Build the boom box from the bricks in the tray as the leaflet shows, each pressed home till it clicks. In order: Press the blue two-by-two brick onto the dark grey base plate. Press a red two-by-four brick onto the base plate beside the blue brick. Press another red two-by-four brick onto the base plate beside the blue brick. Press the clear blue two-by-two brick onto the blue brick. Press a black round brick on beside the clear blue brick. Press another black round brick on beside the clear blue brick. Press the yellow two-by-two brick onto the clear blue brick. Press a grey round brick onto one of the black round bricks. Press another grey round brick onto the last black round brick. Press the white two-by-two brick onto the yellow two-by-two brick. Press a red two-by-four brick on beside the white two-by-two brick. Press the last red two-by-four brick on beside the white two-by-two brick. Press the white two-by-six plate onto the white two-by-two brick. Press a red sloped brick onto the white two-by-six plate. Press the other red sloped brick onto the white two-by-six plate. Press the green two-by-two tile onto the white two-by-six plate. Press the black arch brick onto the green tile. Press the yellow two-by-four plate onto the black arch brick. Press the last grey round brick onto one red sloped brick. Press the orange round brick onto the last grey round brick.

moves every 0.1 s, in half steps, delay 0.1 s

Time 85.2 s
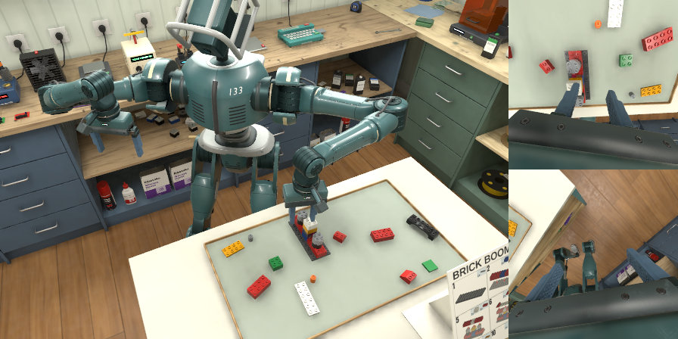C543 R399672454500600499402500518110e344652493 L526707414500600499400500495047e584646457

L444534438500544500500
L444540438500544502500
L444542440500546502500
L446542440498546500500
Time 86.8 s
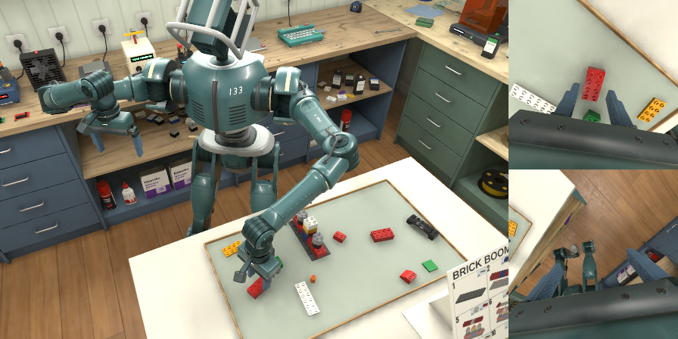C543 R399672454500600499402501518110e344652493 L499733384500600500428500570047e552658433

L500534500
L500526500
L500520500500500500475
hold
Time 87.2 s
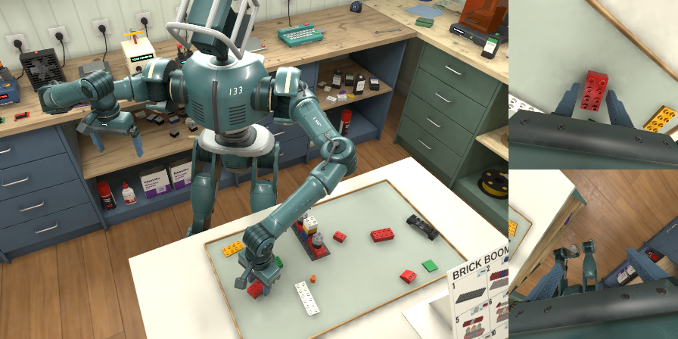C543 R399672454500600499402501518110e344652493 L499739384500600500428500570041e551661432

hold
hold
L502498500
L504482506e508484504
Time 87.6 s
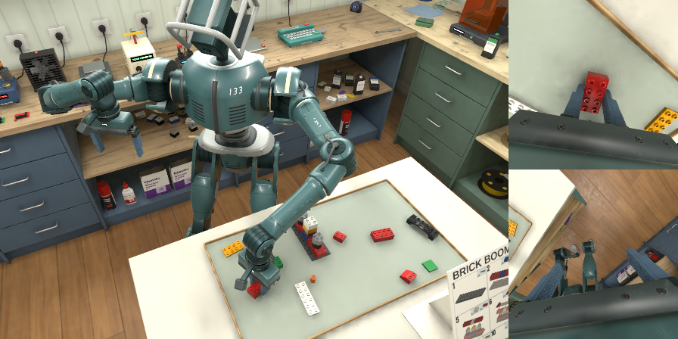C543 R399672454500600499402501518110e344652493 L499739384500600500428500570031e551661432

L509464514500496500500e518470507
L521454533500482500500e541468518
L534454553500468500500e557466526
L539456564500460500500e565468535
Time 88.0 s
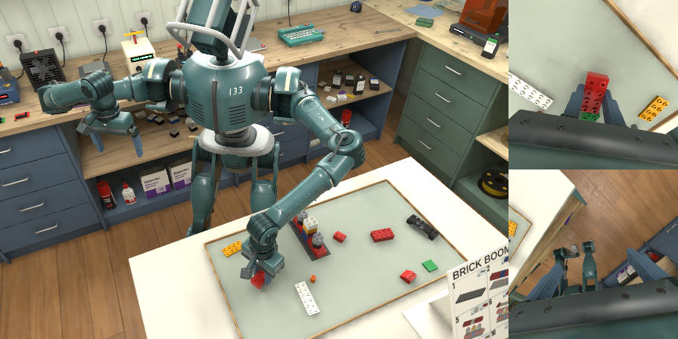C543 R399673454500600500402501518110e344652493 L503730391500600499420500560031e559654436

L541458568502458500500
L543460570502458500500
L545460570502456500500
L545460570502456500500
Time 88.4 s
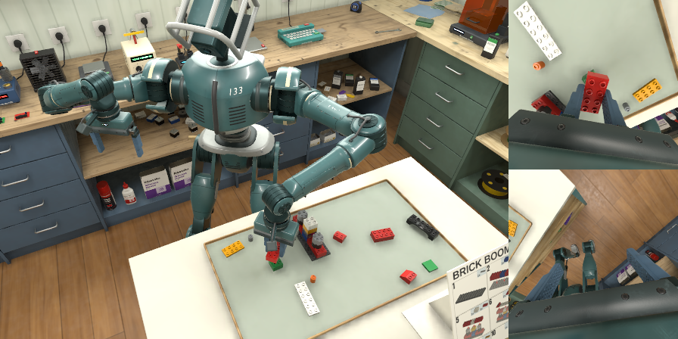C543 R399672454501600500402501518110e344652493 L512721406500600499405500531031e574649446

L545462572502458498500
L545464572502458498500
L545468572502456500500
L545476574502456500500
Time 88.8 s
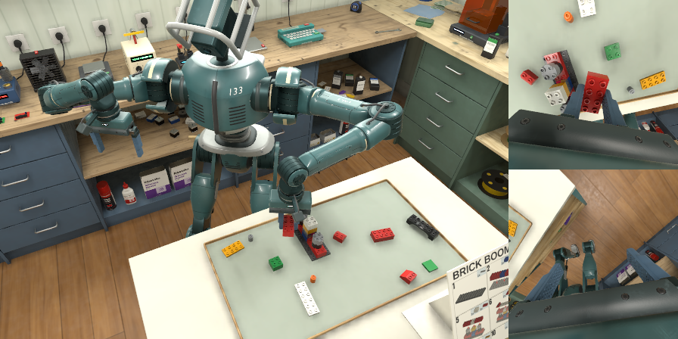C543 R399672454501600500402501518110e344652493 L522713422500600499400500499031e587649459

L547486574502458500500
L543504568502462500500
L536520558502464500500
L523530535502472498500
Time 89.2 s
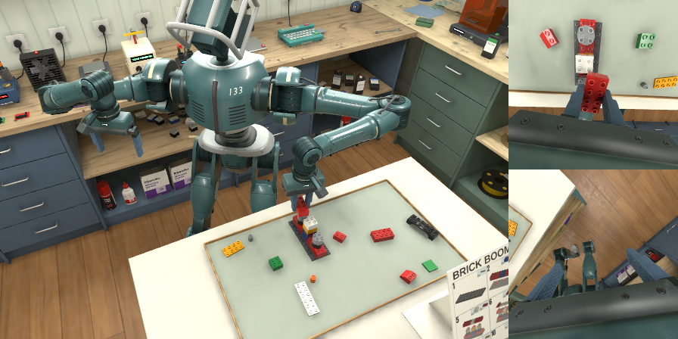C543 R399672454501600500402501518110e344652493 L531713437499600500405499469031e597655474

L507532514500480498500
L502522504
hold
hold
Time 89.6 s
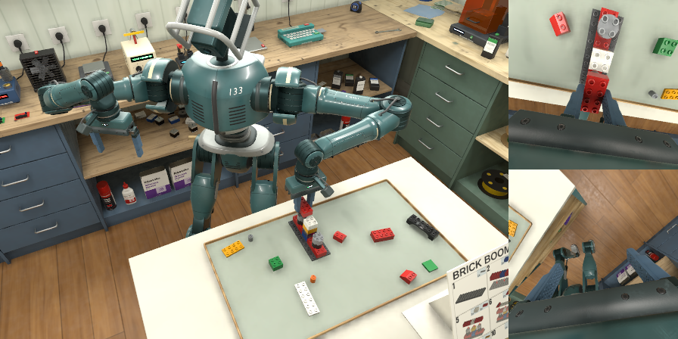C543 R399672454500600499402501518110e344652493 L533718439500600500408500461031e597656476

hold
L500500498
L500502498500498500500
L500508498
L500514498
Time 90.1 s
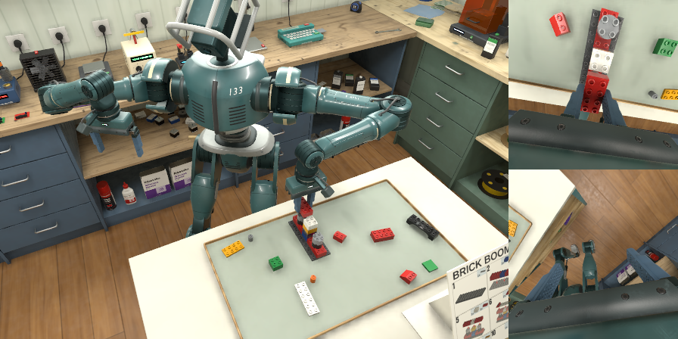C543 R399672454500600499402501518110e344652493 L533718438500600500408500460031e597656475

L500518498
L500516498
L500510498
L500508500
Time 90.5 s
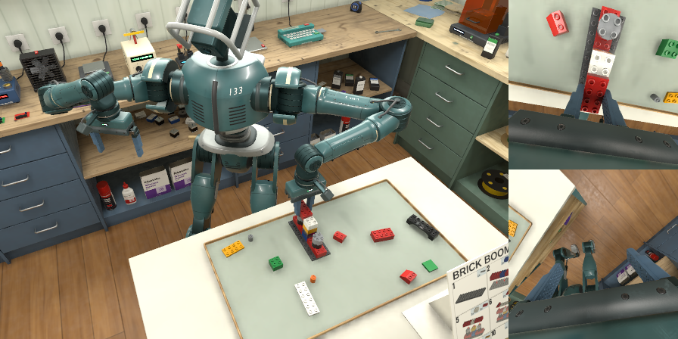C543 R399672454500600499402501518110e344652493 L533722438500600500408500460031e597657475

L500512500
L500518500e496496496
L500524500
L500524500
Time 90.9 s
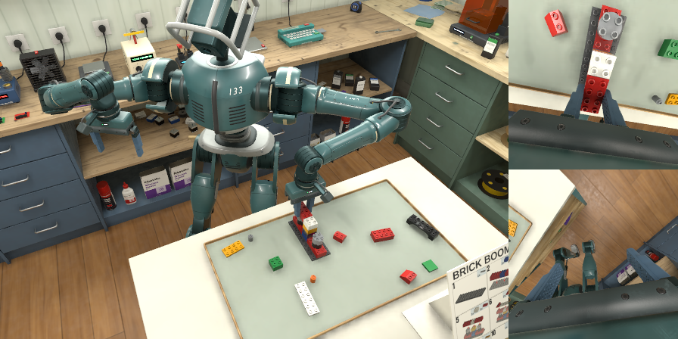C543 R399672454500600499402501518110e344652493 L533723438501600499408500460031e597656474

L500526500
hold
L500526500502500502500
hold
hold
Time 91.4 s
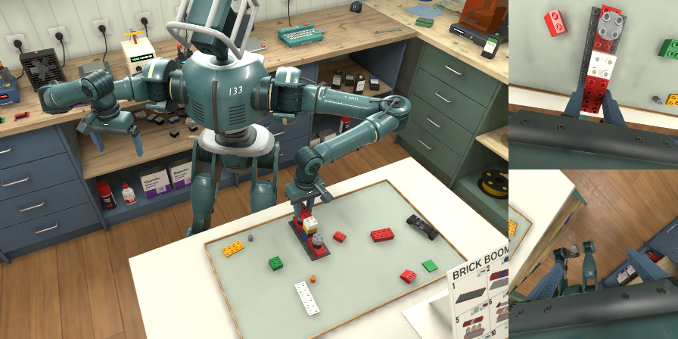C543 R399673455501600499402501518110e344652493 L533724438501600499408500460031e597656474

L500514500
L500502500502500502515
L500500500502500500512
hold
hold
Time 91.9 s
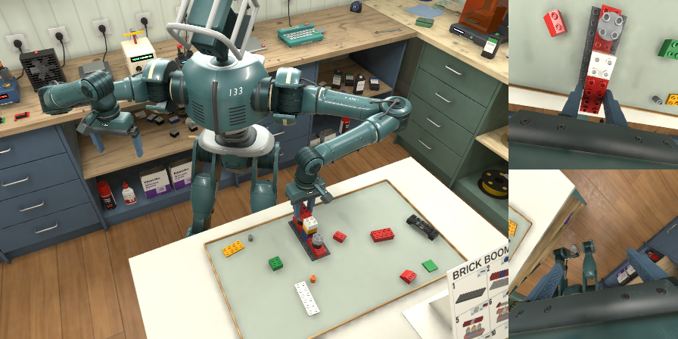C543 R399673454500600500402501518110e344652493 L533724438501600500408501460043e597657474

L500496500
L500482500
L500462500
L506442498498492500500
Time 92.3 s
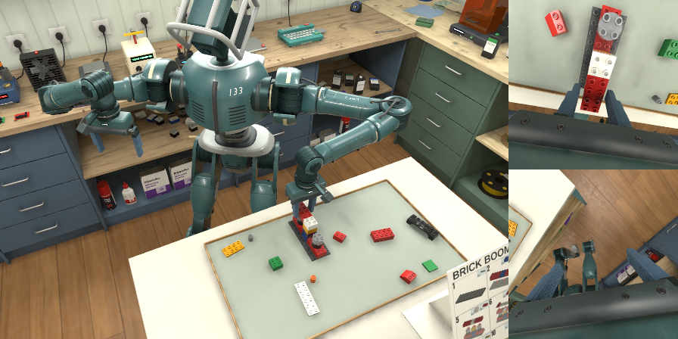C543 R399672454500600499402501518110e344652493 L533721438500600500408500460043e597656475

L516432497500482500500
L540442494500470500500
L562460491500460500504
L577486487500454500500
